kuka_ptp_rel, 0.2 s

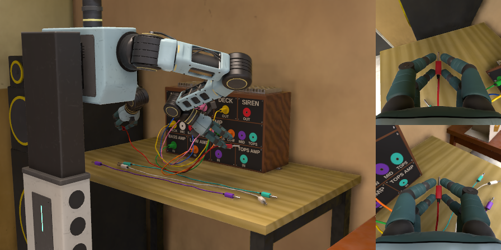R joints 78 40 -118 124 24 -109 -128, 436 -243 151, 58 -57 -58, -73 -68 -6, 6, tips 19 -11 131, 19 11 131, -19 14 132, -19 -13 132. L joints 89 31 -126 119 53 -112 -107, 397 269 158, 30 76 -58, 93 -37 0, 6, tips 19 11 131, 19 -11 131, -19 -13 132, -19 13 132. Torso joints 782. Base. Camera -915 -1268 511, 73 66 -18, 67 -75 0

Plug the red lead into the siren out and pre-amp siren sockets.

R: PTP_REL {A1 5.71, A2 3.54, A3 0.02, A4 4.50, A5 -1.15, A6 5.15, A7 -7.22}
R: GRIP(6.2)
R: SET_middle({middle_x 0.0, middle_y -1.1, middle_z -0.5})
R: SET_ring({ring_x 0.0, ring_y 0.9, ring_z -0.7})
L: PTP_REL {A1 2.65, A2 -3.03, A3 1.05, A4 2.53, A5 -1.45, A6 0.44, A7 -4.43}
L: GRIP(6.5)
L: SET_middle({middle_x 0.0, middle_y 0.6, middle_z -1.1})
